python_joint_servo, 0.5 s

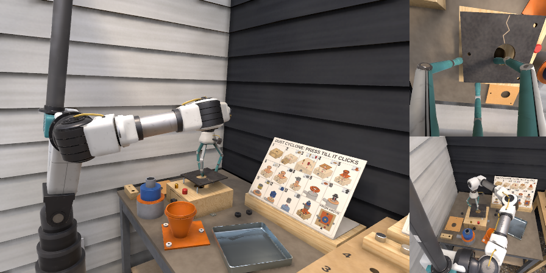R joints 110 18 -106 69 -75 83 72, 647 -8 146, 0 1 -100, -91 40 0, 78, tips 0 -47 199, 40 24 200, -37 22 199. Torso joints 241. Base. Camera -25 -962 579, 55 81 -22, 83 -56 4
arm.servo_j([1.920, 0.321, -1.851, 1.202, -1.309, 1.441, 1.253])
arm.gripper.move(0.078)
arm.move_thumb(0.000, -0.047, 0.199)
arm.move_index(0.040, 0.024, 0.200)
arm.move_middle(-0.037, 0.022, 0.199)
torso.move(0.241)
base.move(0.000, 0.000, 0.000)

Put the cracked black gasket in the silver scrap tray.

arm.servo_j([1.962, 0.572, -1.860, 1.349, -1.332, 1.473, 1.246])
arm.gripper.move(0.063)
arm.move_thumb(0.000, -0.039, 0.199)
arm.move_index(0.031, 0.015, 0.199)
arm.move_middle(-0.031, 0.018, 0.198)
